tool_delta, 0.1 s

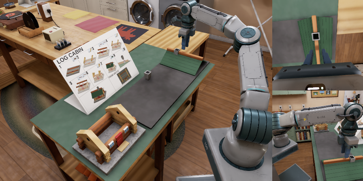R 259 590 1101, 0 100 0, 61 0 79, 30. Camera 721, -4 64 77, 100 6 0

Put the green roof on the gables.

R502498515
